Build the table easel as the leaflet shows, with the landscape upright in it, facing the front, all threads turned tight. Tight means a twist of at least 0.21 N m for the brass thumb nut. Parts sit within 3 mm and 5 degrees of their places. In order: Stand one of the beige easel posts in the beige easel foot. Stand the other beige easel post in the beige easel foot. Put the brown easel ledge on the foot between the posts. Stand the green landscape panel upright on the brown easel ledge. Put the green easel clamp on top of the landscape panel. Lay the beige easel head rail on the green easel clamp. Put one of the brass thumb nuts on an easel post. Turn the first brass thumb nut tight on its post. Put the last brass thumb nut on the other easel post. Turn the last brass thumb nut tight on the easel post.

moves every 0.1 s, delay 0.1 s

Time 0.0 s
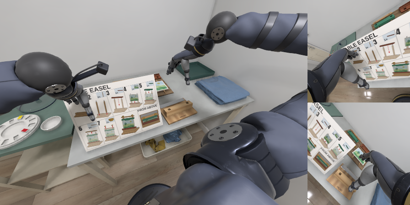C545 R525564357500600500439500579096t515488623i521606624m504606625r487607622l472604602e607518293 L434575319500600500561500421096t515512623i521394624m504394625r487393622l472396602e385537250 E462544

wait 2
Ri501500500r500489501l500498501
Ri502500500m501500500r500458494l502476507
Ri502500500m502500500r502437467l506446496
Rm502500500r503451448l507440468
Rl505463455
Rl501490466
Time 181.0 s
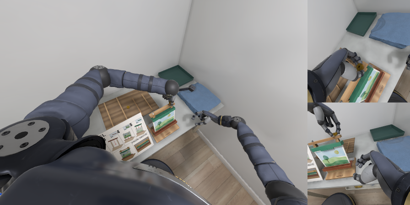C556 R568663325426565483478500598025t516527624i523568626m507567625r490540566l478539560e603614234 L526639347511598482491483402021t516471624i523435625m506435625r490460563l479461557e437577338 E522555

L500499500506548491500r500500497l500500498
L500500500505545491500t499489497i499507499e478480499
L499500501504534493500t500494498i499503499m500503499r500500499
L499499502502519496500t501500500i500499500m500499500r500500501l500500501
L501500500499497500500t501501500i500498500m500498500e498510497
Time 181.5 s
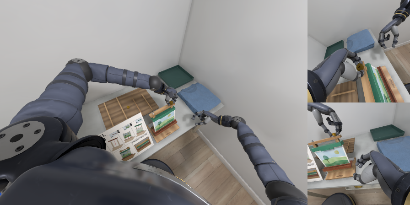C556 R568663325426565483478500598025t516527624i523568626m507567625r490540566l478539560e603614234 L525639347511598482420498441021t516471624i524436625m506435625r490460559l479460554e423569337 E522555

L501499500497472505500t500502500i500497500m500497500e503529494
L500500500495456508500t500503500i500497500m500497500
L500499500494450509500
L501499500494448509500r500500501l501500501
L502500501495447510500t499501500i500499500m500499500r500500502l500500502
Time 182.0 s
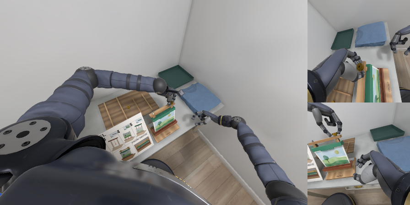C556 R568663325426565483478500598025t516527624i523568626m507567625r490540566l478539560e603614234 L525639347512598481458488410028t516475624i524432625m506431625r490460561l479460555e429578336 E522555

L502500501495447510500t499495500i500505500m500504500r500499505l500500504e550511501
L501500500494448510500t499495500i500505500
L500499499495456509500m500505500e541504498
L500500499497473506500i500500499m500501500
L500500500500498501500t501493498i499502499m500503499r500500498l500500499e504490504
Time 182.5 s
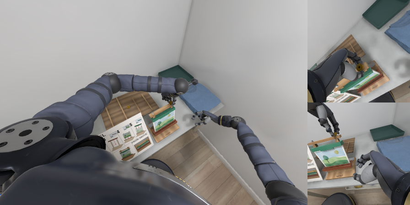C556 R568663325426565483478500598025t516527624i523568626m507567625r490540566l478539560e603614234 L525639347513598482548478415023t515472624i524435625m506433625r491459566l479461559e451584336 E522555

L499500500503526496500t502487496i499505498m500505497r499500497l500500497e480484507
L498500500505545492500t502492498i499504499m500503498l501500497
L498499499506551491500i499505499r500500497
L499499499506552490500t500492498i499506499m500504499r500500497l501499498
L500499500506552490500t499490497l500500498
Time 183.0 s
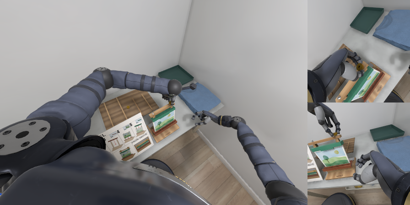C556 R568663325426565483478500598025t516527624i523568626m507567625r490540566l478539560e603614234 L525639347511598482503482402021t517470624i524435625m506434625r490459562l479460556e440579337 E522555

L500499500506551490500t499489497i499507498m500505498r500500497l500500498
L499499500506548491500l500500498
L499500501505542491500t499492498i499505499m500503499e480483499
L500499501504528493500t500497499i500501500m500501500r500500501l500500501
L500499501502511497500t500501500i500499500m500499500
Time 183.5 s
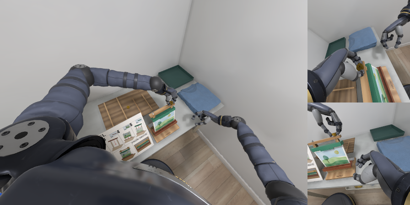C556 R568663325426565483478500598025t516527624i523568626m507567625r490540566l478539560e603614234 L525639347510598482428495431020t516470624i524435625m506435624r490460559l479460553e422573336 E522555

L500500500498486503500t500502500i500498500m500498500e501519495
L500500500495463507500t500503500i500497500m500496500
L501500499494451508500
L502498500495448509500t500502500i500498500m500499500r500500501
L501499501494447510500t499502500r500500502l501501502
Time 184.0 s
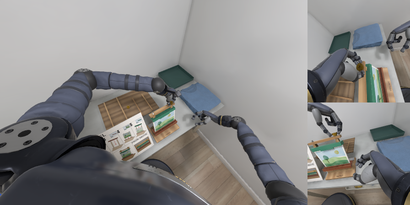C556 R568663325426565483478500598025t516527624i523568626m507567625r490540566l478539560e603614234 L525639347512598481449490415028t516474624i524432625m506431625r490460560l478460554e426580335 E522555

L501500501494447510500t499497500i500503500m500503500r500500506l501501505
L501500500494447510500i500505500m500504500e550511499
L501500499494450510500i500505500m500504500l500500503e549505499
L500500499496465508500t499500500i500501500m500501500e535498500
L500500499499484504500t500495499i500502499m500502499r500500499l500500499
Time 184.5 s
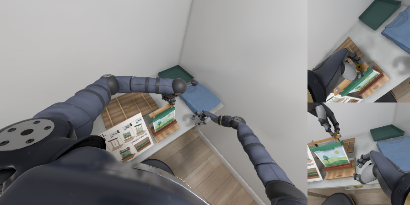C556 R568663325426565483478500598025t516527624i523568626m507567625r490540566l478539560e603614234 L526639347513597482542478412023t515472624i524435625m506433625r490460566l479461559e449587335 E522555

L499499500502512498500t501489497i499504498m500505498r500500497l501500497e491491504
L499500500504537494500t502487496i499505498m500506497
L498499500506549491500t501489497m500506498r500500497l501500497
L498499500506552490500t500489497i499505499m500507498r500500497
L499499500506552490500r500500497l500500498
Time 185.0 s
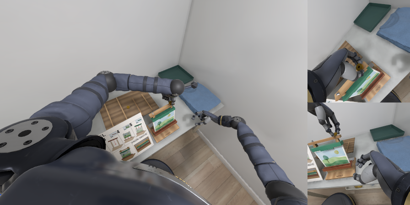C556 R568663325426564483478500598025t516527624i523568626m507567625r490540566l478539560e603614234 L526639347512598482513481403019t517469623i523436624m506434625r490460563l479461557e442583336 E522555

L500499500507552490500t499489497r500500497l500500498
L500499500506550490500r500500497l500499498
L499499500505547491500t498490497m499505498l500500498e474484498
L499499501505536493500t499495499i500502499m500503499r500500499l501500500
L500499502503520495500t501500500i500499500m501500500r500500502l500500501
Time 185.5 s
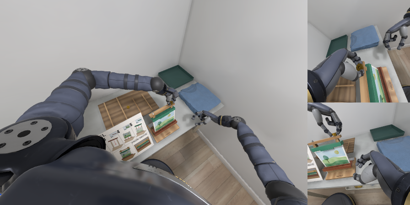C556 R568663325426565483478500598025t516527624i523568626m507567625r490540566l478539560e603614234 L525639347510598482427495432019t517470624i523437625m506435625r491460559l479460553e423577335 E522555

L501499500499497499500t500502500i500498500m501498500r500500502
L500499499496473504500t500503500i500497500m500497500l500500501
L500500499495458508500m500497500
L501500500495451509500i500498500
L501500500495449509500
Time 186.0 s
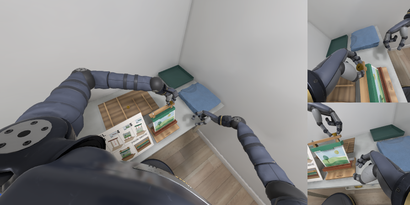C556 R568663325426565483478500598025t516527624i523568626m507567625r490540566l478539560e603614234 L525639347512598481434494426025t517473624i523434625m507432625r491460560l479461554e424579335 E522555

L502499501494448510500t499501500i500499500r500500502l500500502
L501500501494448510500t499502500i500498500r500500503l500501502e550511501
L501500500494448510500r499499503l500501502
L500500499495455510500t499502500m499499500r499500503l500500502e543502499
L500500498496472507500e528495501
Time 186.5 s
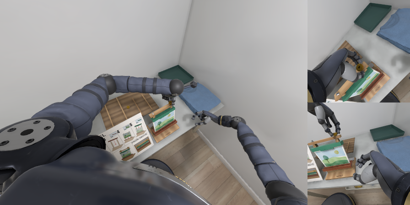C556 R568663325426565483478500598025t516527624i523568626m507567625r490540566l478539560e603614234 L526639348513598482532479408029t516475624i523431625m507430625r490460563l479462557e446587335 E522555

L500499500498487503500i500499501r500500502l501500502
Lt499501501
hold
hold
hold
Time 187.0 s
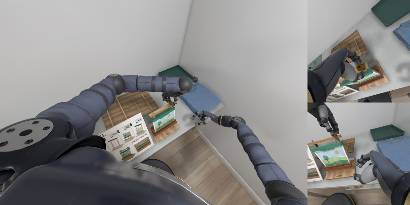C556 R568663325426565483478500598025t516527624i523568626m507567625r490540566l478539560e603614234 L526639347512598482557478421032t515477625i523430626m506430625r490460566l479462559e454586335 E522555

hold
hold
hold
L499500499501502500500t500494500i500505500m500504500
L499500499501505499500i500506500m500505500
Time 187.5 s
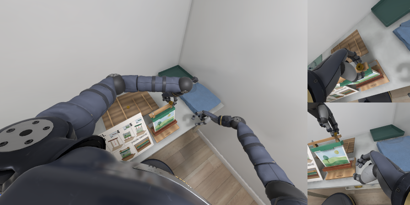C556 R568663325426565483478500598025t516527624i523568626m507567625r490540566l478539560e603614234 L526639347512598482557478420032t515477625i523430626m506430625r490460566l479462559e454586335 E522555

L500500500501506499500t500494500i500506500
L500500500501508498500t500498500i500501500m501500500e493495503
L500499500503523496500t500494498i500503499m500501499r500500499l500499500
L500500500504539493500t501490496i500505498m500504498r500500497l500499498
L499500500505547491500t501488496i499506498m500506498l501500497e457489502
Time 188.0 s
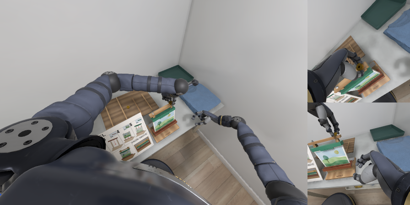C556 R567663325425564483478500598025t516527624i523568626m507567625r490540566l478539560e602614234 L525639347511598482531480407021t515470624i524435626m506433625r490460565l479461559e449584336 E522555

L498499500506549490500t500488496i499506498m500506498r500500497l501500497
L498499500506549490500t500488497i499506498r500500497l501500498
L499499500506549491500r500500497l500500498e461488496
L500499500506548491500r500500497l500500498
L500499500505546491500t500490498i499505499m500505499e478480500
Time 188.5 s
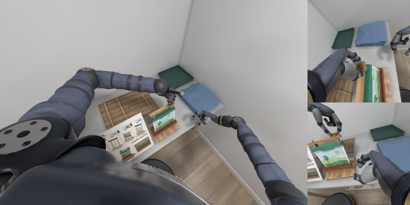C556 R568663325426565483478500598025t516527624i523568626m507567625r490540566l478539560e603614234 L525639347510598482443491418019t516469624i524436625m506434625r490460561l479461555e427578336 E522555

L500499501504532493500t500496499i500502500m500502500r500500501l501500500
L500498502502513496500t500501500i500499500m500499500l500500501
L500499500498488502500t500502500i500498500m500498500e500514496
L500500500495464506500t500503500i500497500m500497500l500500501
L500500500494451508500i500497500m500497500
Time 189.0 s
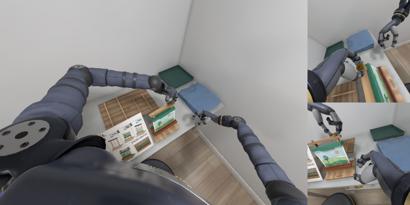C556 R568663325426565483478500598025t516527624i523568626m507567625r490540566l478539560e603614234 L525639347511598482426496433024t516472624i524434625m506432625r490460561l479461555e422575335 E522555

L501499500494448509500
L502500500494447510500t500502500m500500499
L502500501494447511500t499497500i500502500m500502500r500500505l500500504
L501500500494447511500t499496500i500504500m500504500e551510500
L500500499494448510500i500504500e549506498
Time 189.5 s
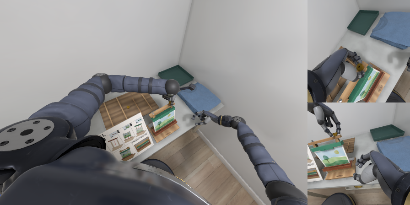C556 R568663325426565483478500598025t516527624i523568626m507567625r490540566l478539560e603614234 L525639347512597481514480403026t516473624i524433625m506431625r490460564l479461557e439585335 E522555

L500499499496462508500i500503500m500504500e536499499
L500499499498482505500t501496499i500501500m500501500
L499499500502510499500t502490497i499503499m500503499r500500498l500500498e494491504
L499500500505535493500t502485496i499506498m500505498r500500497l501500497
L498500500506548491500t501487496r500500497
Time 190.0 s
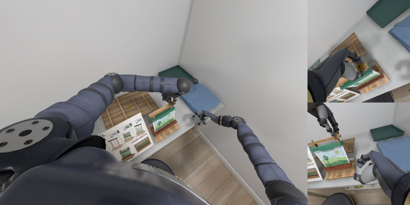C556 R567663325425564483478500598025t516527624i523568626m507567625r490540566l478539560e602614234 L525639347511598482549479415022t515470624i524434626m506433625r490460565l478461559e451585335 E522555

L498499500506552491500i499508498m500506498r500500497l501499498
L499499500506553490500r500500497l501499498
L500499500506553490500r500500497l500500498
L500499500506550490500r500500497l500500498
L500499500505546491500e473485498
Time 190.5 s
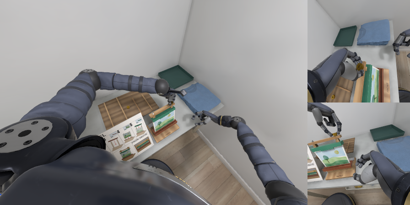C556 R568663325426564483478500598025t516527624i523568626m507567625r490540566l478539560e603614234 L525639347511598482449490415020t516469624i524434625m506434625r491460560l479460554e428580335 E522555

L499499501504537492500t500493498i499504499m500503499
L500499501503522494500t500499500i500501500m500501500r500500501l500500501
L501499501500502499500t500501500i500499500m500499500
L501499500497478504500t500502500i500497500m500497500
L501499499495460507500t500503500i500496500m500496500
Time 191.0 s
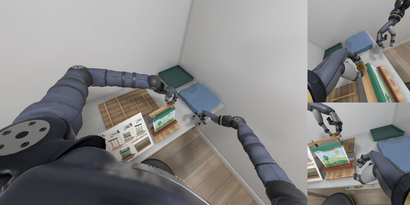C556 R568663325426565483478500598025t516527624i523568626m507567625r490540566l478539560e603614234 L525639347511598482421497439024t516472624i524433626m506433625r491460560l479460554e421575335 E522555

L501500499495451509500i500497500
L501500500494448509500t500502500m500499500r500500502l501500501
L501500501494447510500t500502500l500500502
L501500501494447510500t499496500i500505500m500505500r499500506l500501505e549511501
L501500500494447511500
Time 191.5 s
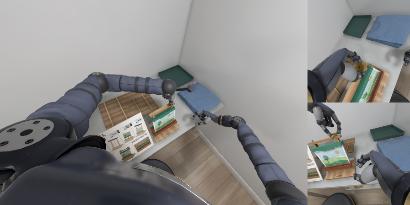C556 R568663325426565483478500598025t516527624i523568626m507567625r490540566l478539560e603614234 L525639347512597482501481402029t516474624i524430625m507430625r491460562l479460556e436584335 E522555

L500500499494452510500i500506500m500505500e546504498
L500500498496468507500t500499500i500501500m500501500r500499500e530496501
L500499499499489503500t502494499i499503499m500503499r500499498l501500499
L499500500502518497500t503488497i499505498m499505498r500500497l501500497
L499500500505541493500r500500497
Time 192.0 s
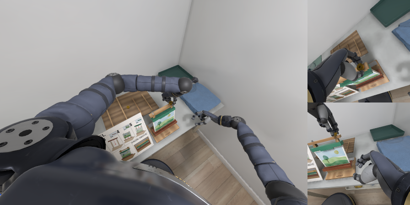C556 R567663325425564483478500598025t516527624i523568626m507567625r490540566l478539560e602614234 L526639347512598482552478417021t515471624i524434626m507434625r490460565l479461559e453585335 E522555

L498500500506551491500t501492498m500503499r500500497l501500497
L499499500506553490500t500491497i499506498r500500497
L499499500507553490500t499490497i499507498m500503498r500500497l501499498
L500499499507552490500t499489496m500504498r500500497l500500498e457487496
L500499499506549490500t499488496i499509498m500505498l500500498
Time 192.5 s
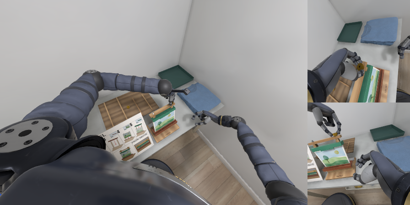C556 R568663325426565483478500598025t516527624i523568626m507567625r490540566l478539560e603614234 L525639347511598482461488409020t516470624i524434625m506435625r490460560l479460555e432581335 E522555

L499499500505545491500t500489497i499508498r500500498l500500498
L499499501504533493500t500495499i499503499m500502499r500499500l500499500
L500499502502517495500t501500500i500499500m500499500r500500501l500500501
L500499500499494500500t501502500i500498500m500498500
L500499499496471505500t500503500i500497500m500497500
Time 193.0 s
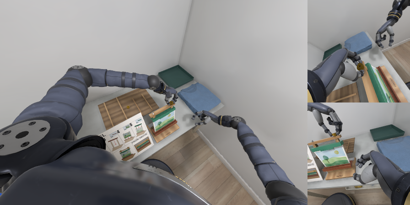C556 R568663325426565483478500598025t516527624i523568626m507567625r490540566l478539560e603614234 L525639347512598482417500444022t516471624i524433625m506434625r490460559l478460554e421575335 E522555

L501499499495457508500m500497500
L501500500494450509500
L502500500494448510500t500502500r500500502l501500502
L502500500494447510500t499503500r500499504l501501502e547511504
L501500501494447510500r500500503l500500502
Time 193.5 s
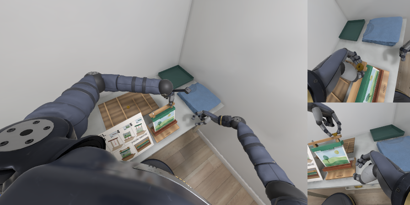C556 R568663325426565483478500598025t516527624i523568626m507567625r490540566l478539560e603614234 L526639347512597481487483402028t516474624i524431625m506431625r490460561l479461555e432583335 E522555

L500499501494447511500r500500502l500500502
L500500499495456510500r500500502l500500502e543502498
L500500498497474506500e526494501
L500499500499488503500m500499500r500500502l500500502
hold
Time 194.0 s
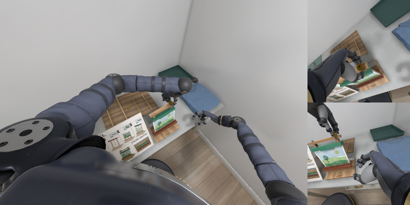C556 R568663325425564483478500598025t516527624i523568626m507567625r490540566l478539560e602614234 L525639347512598482557479421030t515476624i524431625m506431625r490460565l479461558e453585335 E522555

hold
hold
hold
hold
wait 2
L500500500500503499500t500496500i500505500m500504500
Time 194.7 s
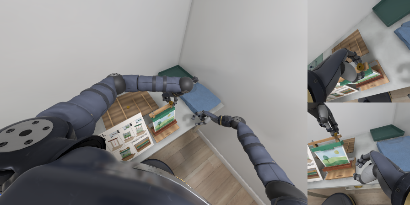C556 R568663325426565483478500598025t516527624i523568626m507567625r490540566l478539560e603614234 L526639347511598482558479422031t515476624i524431625m506430625r490460566l479461559e454585335 E522555

L500500499501506499500
L500500500501506499500i500505500m500504500
L500500500501508498500t500497501i499500500m500504501
L500500500502523496500t500501500i500501500m500499500e480492504
L499500500505539493500t500496499i499503499m500501499r500500499
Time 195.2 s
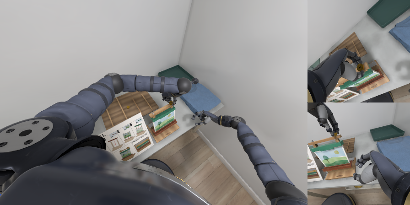C556 R568663325426565483478500598025t516527624i523568626m507567625r490540566l478539560e603614234 L526639347512598482546479414023t515472625i524434626m506434626r490460566l479461559e452585335 E522555

L498500500506547491500t500490497i499506498m500504498r500500497l501500498
L498500499506549491500t501487496i499507498m500506498e454489500
L499500499506550491500t500489497r500500497l501499497
L500499500505549490500t500489497i499507498m500506498r500500497
L500499500505547491500l500500498e467485497
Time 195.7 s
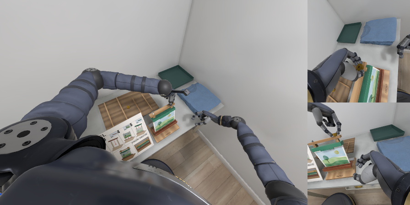C556 R568663325426565483478500598025t516527624i523568626m507567625r490540566l478539560e603614234 L526639347511598482460488409019t516470624i524437625m506435625r491460562l479460556e432579336 E522555

L499500500505544491500t500490498i499506499r500500498l500500498e478479500
L499499501504532493500t500495499i500502500m500502500r500500499l500500499
L500499502502517496500t500500499i500499500m500499500r500500501l500500501
L500500500499493501500t500501500i500498500m500498500e500509498
L500500500496469505500t500502500i500497500m500497500
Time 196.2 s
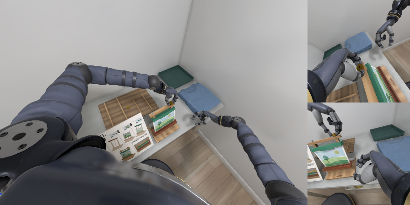C556 R568663325426565483478500598025t516527624i523568626m507567625r490540566l478539560e603614234 L525639347511598483417499444022t516472624i524436625m506434625r491460561l479460555e422572336 E522555

L501500499494455508500t500502500m500497500
L502499500494450509500
L501499500494448509500
L501499501495448510500e545511503
L501500501494449510500t499501500i500498500r500500502l500500502e549504503
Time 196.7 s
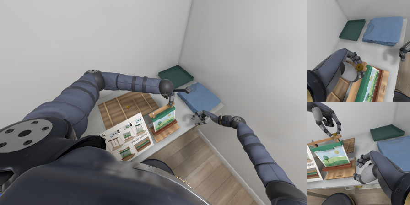C556 R568663325426565483478500598025t516527624i523568626m507567625r490540566l478539560e603614234 L525639347512597481488483402027t516474624i524433625m506431625r491460562l479460556e433581336 E522555

L501500500494449510500t499502500i500497500r500500503
L500499500496460508500
L500500499498477505500l500500501
L500499500499490503500t500501501r499500501l500500501
L499500499
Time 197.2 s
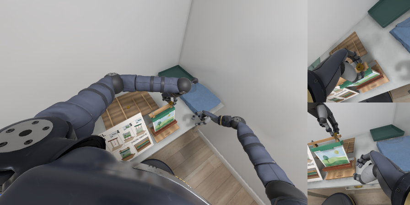C556 R568663325425564483478500598025t516527624i523568626m507567625r490540566l478539560e602614234 L526639347512598482553479418030t515476624i524430625m506430625r491460564l478460558e452585335 E522555

Le501496502
hold
Ll501501501
Lm500499500r500499501
hold
hold
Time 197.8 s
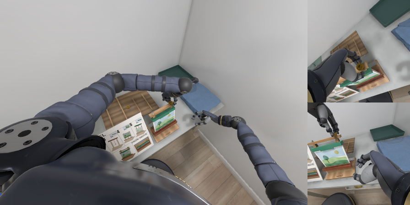C556 R568663325426565483478500598025t516527624i523568626m507567625r490540566l478539560e603614234 L526639347511598482554479419031t515476625i524430625m506430625r490460566l479461560e453584336 E522555

hold
L500500500501503499500t500494500i500505500m500504500
L500500500501506499500m500510500
L499499500501506499500t500494500i500505500m500504500
L500499500500505499500t500498500i500505500m500499500
L500500500500505499500t500494498i500502499m500503499
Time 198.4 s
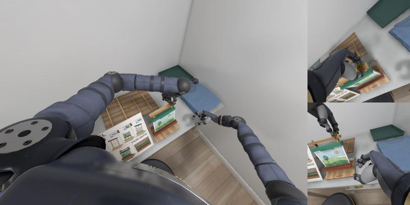C556 R568663325426565483478500598025t516527624i523568626m507567625r490540566l478539560e603614234 L525639347511598483549479415023t515472625i524435625m506435626r490460566l479461560e452584336 E522555

L500500500501505499500t501484495i499507498m500509497r500500497l500499498
L500500500501505499500t501483494l501500497
L500499500501508498500t501481494i499509497m500509497r500500497l501500497
L500499500502517497500t501481494i498510497r500500497l501500497
L499500500503526495500m499510496r500500497
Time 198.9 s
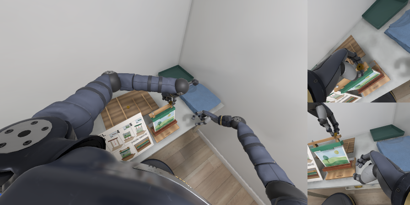C556 R568663325426565483478500598025t516527624i523568626m507567625r490540566l478539560e603614234 L526639347512598482538479410020t516470624i524435625m507435625r490460563l479461557e449583336 E522555

L499499500503531494500r500500497l500500498
L499499499504532494500t501480493r500499497l500500498e470491501
L499499499504532494500t501477492i499511497m500511496l500500498
L499499499503530494500t501474490i499512496m500512495r500499497l500499498
L500499500502519496500t501473490i499513496m500513495
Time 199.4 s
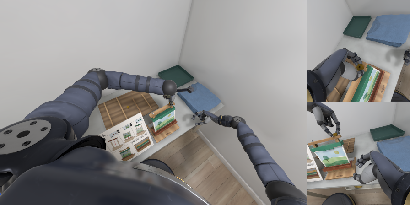C556 R568663325426565483478500598025t516527624i523568626m507567625r490540566l478539560e603614234 L526639347511598482484484403019t516470624i523436625m506435625r490459559l479461553e435580337 E522555

Lr500499498l500499499
L500499500t501477491i498511496m500512495l500499499
Lt501482494i498508497m500510496r500499499
Lr499499499l500499499
Lr499499499
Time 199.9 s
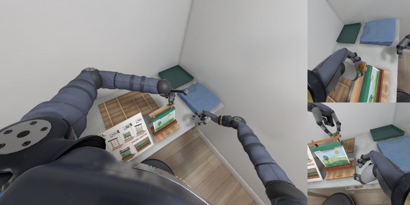C556 R568663325426564483478500598025t516527624i523568626m507567625r490540566l478539560e603614234 L525639347511598482467487406019t516470624i524437625m507435625r490458556l478459551e431579336 E522555

Li499508498
hold
L500499500501507499500
L500500500502519496500
L499500500503527495500e481490498
L498500499504529494500t501480493i498509497
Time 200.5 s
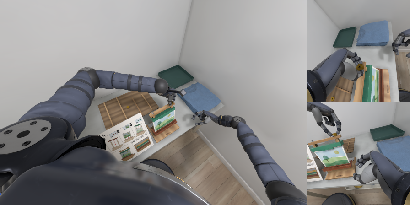C556 R568663325426564483478500598025t516527624i523568626m507567625r490540566l478539560e603614234 L525639347511598482451490414019t516470624i524436625m507435625r490457556l478458551e428578336 E522555

L499499500504530494500t501477492i498510497m499512495
L500500500503530495500t501475490i498512496m499513494
L500499500502523496500t502474490m499514494
L500499500501512497500
Lt501477491i498510496m500512495
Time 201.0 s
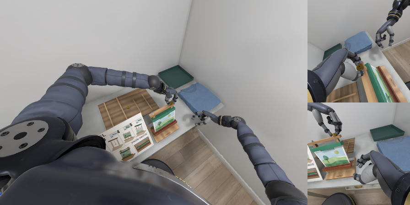C556 R568663325426565483478500598025t516527624i523568626m507567625r490540566l478539560e603614234 L525639347511598482416500446018t516470624i524437625m506435625r490457556l478458551e421573335 E522555

Lt500482494i499508497m500510496
hold
Li499508498
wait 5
L499499500500501500500t500490498i499504499m500505499
Lt501500500i500501500m500501500
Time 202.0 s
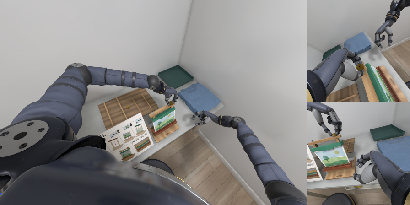C556 R568663325426565483478500598025t516527624i523568626m507567625r490540566l478539560e603614234 L525639347512598482415500447019t516470624i524437625m507435625r490457556l478458551e421573335 E522555

L500499500500499500500t500501500i500499500m500499500
L500499499499493501500t500502500i500497500m500497500
L500501498497478505500t500503500i500496500m500496500
L501501499496462507500t500506500i500494500m500493500r500501502l500501501
L501501500495452509500i500495500m500495500r500502506l501503503
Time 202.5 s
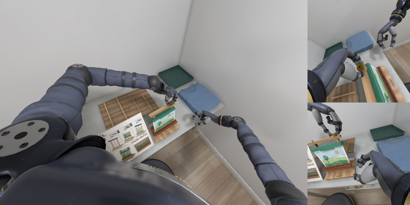C556 R568663325426565483478500598025t516527624i523568626m507567625r490540566l478539560e603614234 L525639347511598482424497436026t516473625i524433625m507432626r490457556l478458551e422575335 E522555

L501500500494448509500m500498500r500501504l500501504
L501500500494446510500t499501500r500501503l501501503e545513504
L501500500494446511500t499499500i500501500m500502500r500501506l501500506
L501499500494446511500l501501505
L501500499493446511500e550503499
